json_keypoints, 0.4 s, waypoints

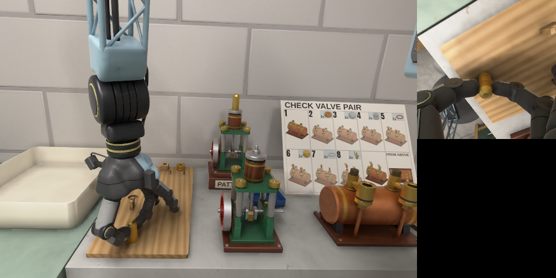R 313 590 34, 5 0 -100, 99 -16 5, 16, tips 0 -22 157, 30 108 169, 0 17 160, -30 108 170. Base. Camera -63 310 376, 91 29 -29, 32 -95 4
{"arm": {"points": [306.8, 590.2, 153.9, 295.7, 592.5, 33.2, 330.8, 586.8, 35.1], "thumb": [0.0, -22.1, 157.3], "index": [30.3, 107.5, 169.1], "middle": [0.0, 16.8, 159.9], "ring": [-30.3, 107.6, 169.5]}, "base": [0.0, 0.0, 0.000]}

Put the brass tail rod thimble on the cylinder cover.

{"arm": {"points": [313.2, 578.3, 212.4, 309.6, 579.4, 92.0, 329.9, 576.0, 93.2], "thumb": [0.0, -18.1, 156.0], "index": [30.3, 94.8, 175.6], "middle": [0.0, 9.9, 157.2], "ring": [-30.3, 97.7, 175.1]}, "base": [-0.1, 0.0, 0.000]}
